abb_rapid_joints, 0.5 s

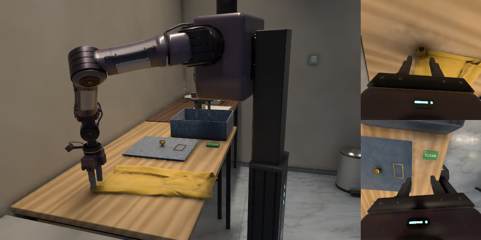R joints 106 85 -124 138 -77 -12 31, 282 -301 972, 0 0 -100, -94 -35 0, 50. L joints 83 40 -122 81 -53 -1 -27, 489 268 823, 0 0 -100, 35 -94 -1, 46. Torso joints 821. Base. Camera -270 952 1333, 46 -84 -27, -88 -47 -4
T_ROB_R: MoveAbsJ [106.3,85.4,-124.1,138.2,-76.9,-12.4,30.8], vmax, fine, tool0;
T_ROB_R: g_MoveTo 50.3;
T_ROB_L: MoveAbsJ [82.6,40.5,-121.9,81.2,-53.1,-0.5,-27.4], vmax, fine, tool0;
T_ROB_L: g_MoveTo 46.3;
Set_torso [821.2];
Set_base [0.0,0.0,0.0];

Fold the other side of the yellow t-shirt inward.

T_ROB_R: MoveAbsJ [106.3,85.5,-124.1,138.3,-76.9,-12.4,30.8], vmax, fine, tool0;
T_ROB_L: MoveAbsJ [79.7,39.1,-122.3,78.0,-50.8,-0.5,-28.6], vmax, fine, tool0;
Set_base [-0.1,-0.1,0.0];
